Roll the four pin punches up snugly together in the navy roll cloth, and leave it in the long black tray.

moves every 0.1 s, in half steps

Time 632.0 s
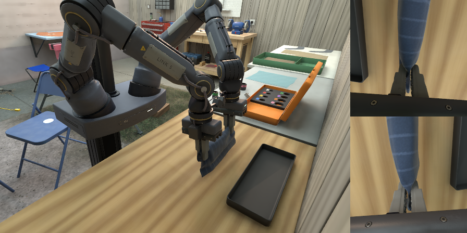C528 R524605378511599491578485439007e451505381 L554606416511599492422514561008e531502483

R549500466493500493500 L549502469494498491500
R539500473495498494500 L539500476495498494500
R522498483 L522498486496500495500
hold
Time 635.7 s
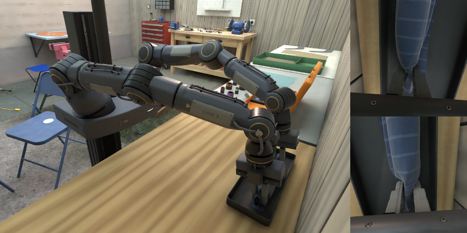C528 R560620351517598487577479440021e478548387 L590620389516598487422520559020e537542459

hold
hold
R495490504 L496488502
R493476507 L494476505
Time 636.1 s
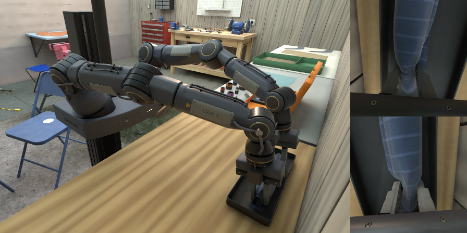C528 R560619351517598487577479440024e478548387 L590619389516598487422520559025e537542459

R489458509 L491458509
R484442508 L488444514
R469438512 L480438528
R445442515 L471440548
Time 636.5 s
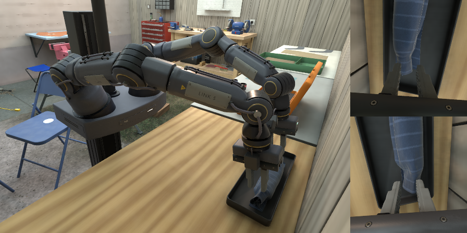C528 R556608353517598487577479440024e473535384 L587608393516598487422521559025e537531464

R424448517 L464446568
R410454517 L460454580
R406462519 L459460586500500500500
R403464519 L457462588
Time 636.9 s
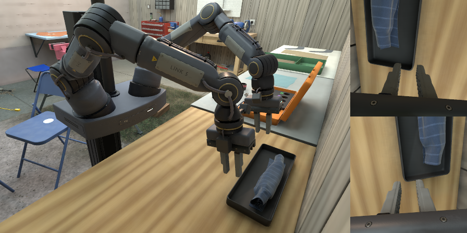C528 R537598357517598487577478440024e457514378 L579598410517598487422521559025e536511480

R407464520 L458464583500502500500
R414466517 L462466578
R429472513 L468470566
R447480512 L478478548
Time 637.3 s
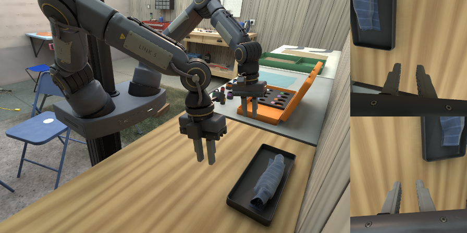C528 R522592359517598487577478440024e442500379 L572592424517598487423522560025e531498495

R471488506 L487488525
R489496502499500502500 L493496510
hold
hold
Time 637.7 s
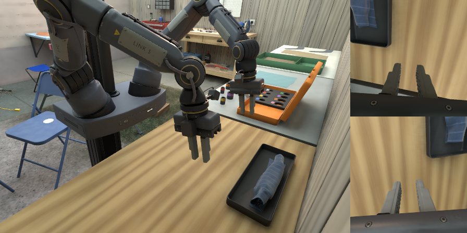C528 R518591360516598487577479440024e439498379 L570591428517598487423521560025e530496498

hold
R499498502
hold
hold
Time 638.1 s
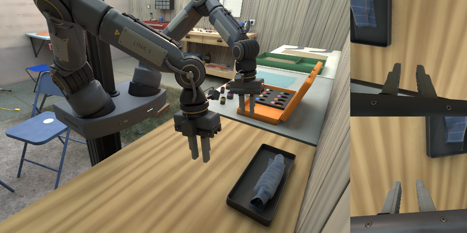C528 R518591360516598487577479440024e439498379 L570591428517598487423521560025e530496498

hold
hold
hold
hold
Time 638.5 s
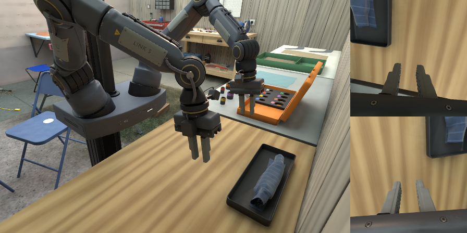C528 R518591360516598487577479440024e439498379 L570591428517598487423521560025e530496498

done
